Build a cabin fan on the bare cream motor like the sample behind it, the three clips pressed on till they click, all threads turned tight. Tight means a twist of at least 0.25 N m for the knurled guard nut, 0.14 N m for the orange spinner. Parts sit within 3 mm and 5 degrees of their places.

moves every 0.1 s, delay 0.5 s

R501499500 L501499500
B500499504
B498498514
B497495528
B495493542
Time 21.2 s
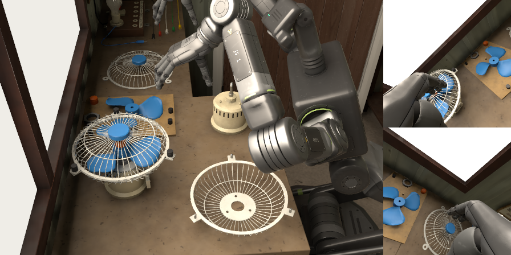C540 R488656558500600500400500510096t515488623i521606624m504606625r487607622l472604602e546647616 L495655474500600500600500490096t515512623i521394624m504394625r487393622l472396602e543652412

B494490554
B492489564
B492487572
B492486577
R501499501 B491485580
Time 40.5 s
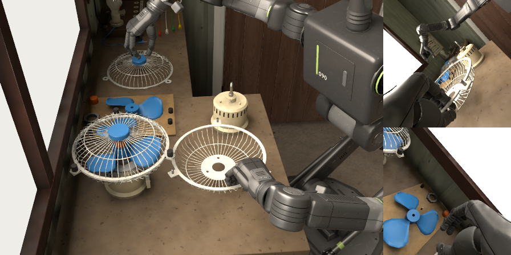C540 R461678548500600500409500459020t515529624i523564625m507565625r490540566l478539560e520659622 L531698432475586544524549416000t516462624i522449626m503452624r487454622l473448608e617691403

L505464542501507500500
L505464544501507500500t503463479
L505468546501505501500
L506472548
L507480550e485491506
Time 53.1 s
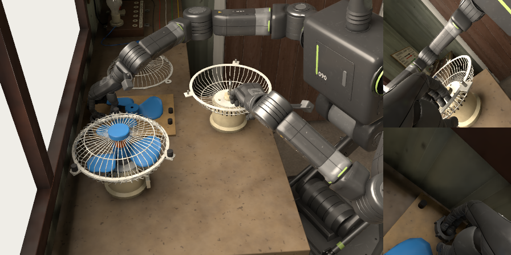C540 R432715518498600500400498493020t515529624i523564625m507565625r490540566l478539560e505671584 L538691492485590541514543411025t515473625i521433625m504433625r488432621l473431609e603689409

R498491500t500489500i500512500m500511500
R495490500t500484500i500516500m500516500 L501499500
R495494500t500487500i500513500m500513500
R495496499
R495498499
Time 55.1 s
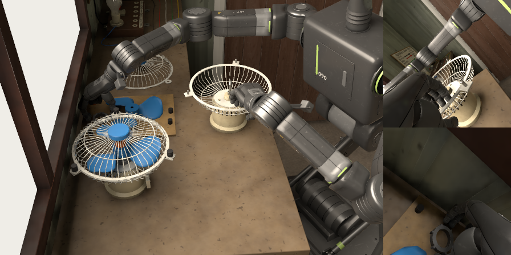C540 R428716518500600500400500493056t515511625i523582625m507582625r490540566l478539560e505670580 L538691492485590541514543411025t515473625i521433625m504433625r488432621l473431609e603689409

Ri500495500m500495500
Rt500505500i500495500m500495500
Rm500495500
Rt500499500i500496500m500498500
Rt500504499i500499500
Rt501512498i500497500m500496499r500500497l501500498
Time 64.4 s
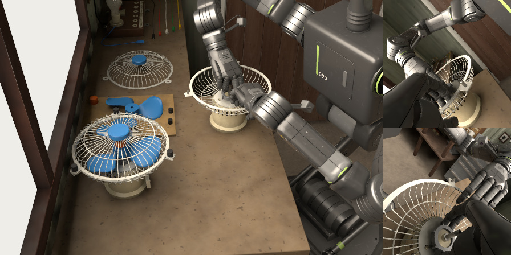C540 R528694517501600500539499408042t515518625i524575625m506575625r490543556l478542551e520636613 L538691492485590541514543411025t515473625i521433625m504433625r488432621l473431609e603689409

R500500501501538500500e494497486
R500500501501543500500e487499477
R500500501500547501500e481500466
R500500501500551501500e481495451
R500500501500552500500
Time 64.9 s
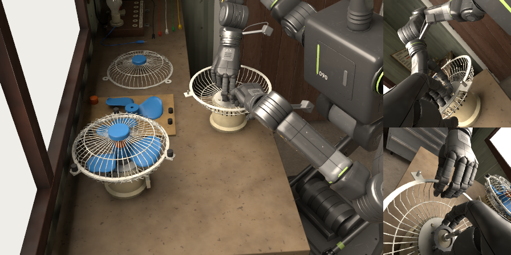C540 R528694516500600499471499404042t515518625i524574625m506575625r490543556l478542551e530623616 L538691492485590541514543411025t515473625i521433625m504433625r488432621l473431609e603689409

R500500501500537500500
R501500501501517501500
Rt502518496m499491497
hold
hold
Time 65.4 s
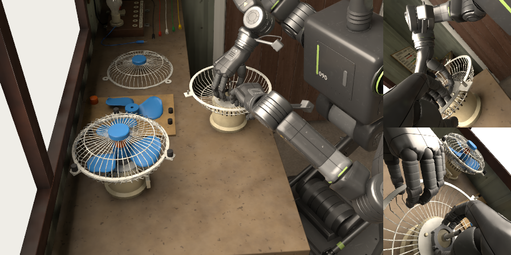C540 R527694516500600499413499451042t515518625i524574625m506575625r490543556l478542551e524622603 L538691492485590541514543411025t515473625i521433625m504433625r488432621l473431609e603689409

R500498501500499500500t501509499i500496499m500495499
R500497501500498500500t499500500i500499500m500499500
R501497501500496500500t499499500i500501500m500501500
R501497501500490500500t499499500i500502500m499502500
R501498501500474499500t499499500i500502500m500502500
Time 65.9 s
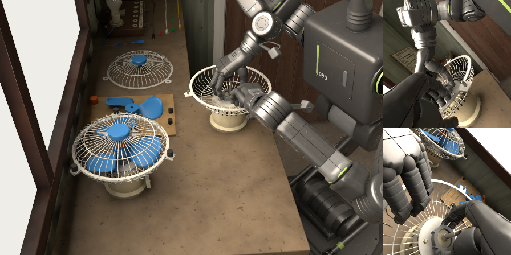C540 R527694516499600499404499473042t515518624i524574625m506575625r490543556l478542551e523617591 L538691492485590541514543411025t515473625i521433625m504433625r488432621l473431609e603689409

R501499501500458499500t499498500i500502500m500503500e498530550
R501499502500450500500t500493500i500507500m500508500r500498504l500499503
R501498501500450501500t500492500i500509500m500508500
R501498500500452500500r500498507l501498506
R500499500500455500500t500498500i500502500l500499503
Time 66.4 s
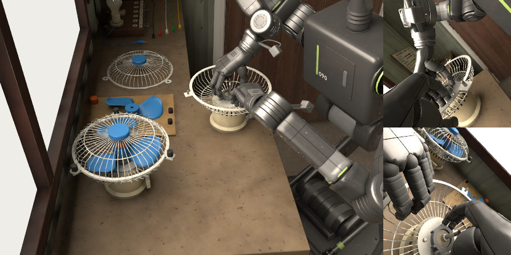C540 R527693516499600500407499464047t515515625i524577626m506576625r490543556l478542551e523618594 L538691492485590541514543411025t515473625i521433625m504433625r488432621l473431609e603689409

R500499500500457500500l500500503
R501499500500457501500r500500502l500500502
R501499500499456500500i500499500r500500502
R501499500500453500500l501499502
R500499500500450500500r500500502e483513477
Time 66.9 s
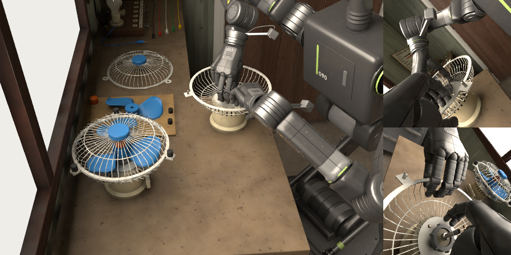C540 R527693517500600501462501407063t515508625i524587626m506585625r490541561l478540555e523634615 L538691492485590541514543411025t515473625i521433625m504433625r488432621l473431609e603689409

R501499500500447500500
R501499500499445500500l500500501e481506462
R502500499499445500500
R502499499500445501500e484501452
R502499499500445500500
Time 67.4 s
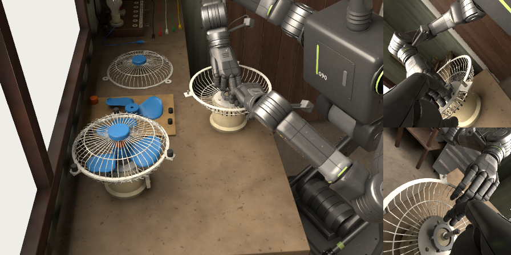C540 R527693517500600501537501407063t515508625i524586626m506585625r490541565l478539559e519645616 L538691492485590541514543411025t515473625i521433625m504433625r488432621l473431609e603689409

R501499500500444500500e490500449
R501500500500444500500
R501500500500445501500e497498454
R501500500500456501500
R501499500501477501500
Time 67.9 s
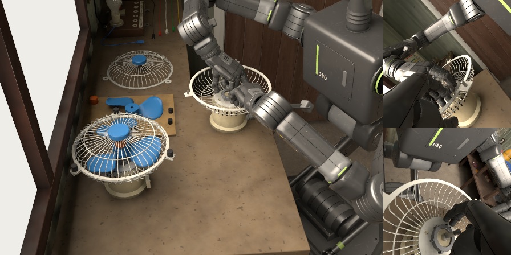C540 R527693517500600500597500475063t515508625i524586626m506585625r490541566l478539560e510648598 L538691492485590541514543411025t515473625i521433625m504433625r488432621l473431609e603689409

hold
hold
R500500501500500500500
hold
R501499501
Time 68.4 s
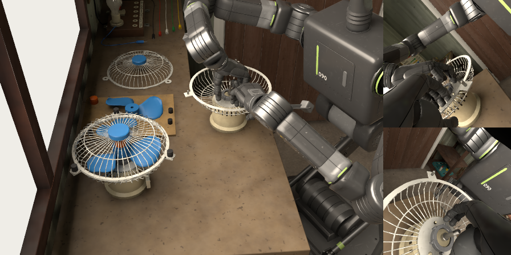C540 R527693516501600499582500557063t515508625i524586626m506585625r490541566l478539560e507648576 L538691491485590541514543411025t515473625i521433625m504433625r488432621l473431609e603689409

Rt500502500i500498500m500497500
R501499501t500507500i500493500m500492500
R501499500500501501500t500511500i500489500m500488500
R501500500500503501500t500511500i500488500m500488500
R501499501500508500500t500510500i500499500m500495500
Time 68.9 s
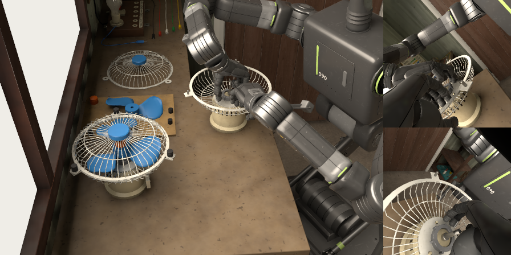C540 R527694516500600500581500558063t515508625i524586626m506585625r490541566l478539560e507648574 L538691492485590541514543411025t515473625i521433625m504433625r488432621l473431609e603689409

R500499501499525500500t500500499i499498499m500499499
R500500500499543500500t500504499i499496499m500498499r500500498l500500498e501501532
R500500501500553500500t501506498i499493499m500496498r500500497l501500497
R500499501500556500500e507498547
R500499501500557500500t502508499i499492499m500493499r500500497l501501497
R500498500499554500500i499492499r500500497e514495550
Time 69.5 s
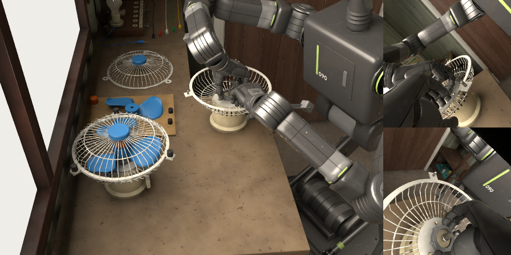C540 R527694517500600500583500556045t515517625i524578626m506575626r490541566l478539560e507648575 L538691492485590541514543411025t515473625i521433625m504433625r488432621l473431609e603689409

R500498500499541500500l500500498
R500498501499528500500r499500497l500500498
R500499501500520500500l500500498
R500499501500519501500
R500498501500519501500r500501497l500501498
